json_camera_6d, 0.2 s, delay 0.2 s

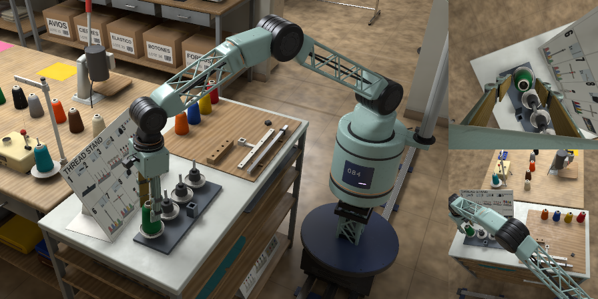R -240 186 1492, -7 84 54, -54 -49 69, 72. Camera 1155, 0 -81 -58
{"arm": {"position": [-0.240, 0.186, 1.492], "rotation": [-0.839, 0.243, -0.487, -0.540, -0.489, 0.685], "gripper": 0.072}}

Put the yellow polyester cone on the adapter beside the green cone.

{"arm": {"position": [-0.239, 0.138, 1.466], "rotation": [-0.841, 0.243, -0.483, -0.536, -0.489, 0.688], "gripper": 0.072}}
